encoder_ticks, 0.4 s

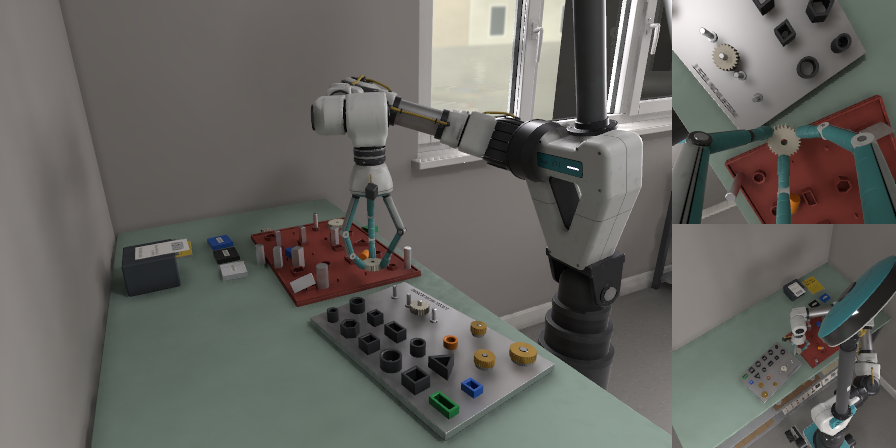R joints 123 37 -100 105 -72 89 -62, 494 -71 914, -1 0 -100, 63 -77 0, 33, tips 0 -22 199, 20 12 199, -21 12 199. Torso joints 203. Base. Camera 806 703 1301, -28 -90 -34, -95 31 -5
3449,2465,910,3246,1224,3062,1337,33,0,-22,199,20,12,199,-21,12,199,203,0,0,2048

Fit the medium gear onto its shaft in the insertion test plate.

3452,2261,922,3198,1258,3013,1638,18,0,-16,197,11,6,196,-10,6,195,205,0,0,2048
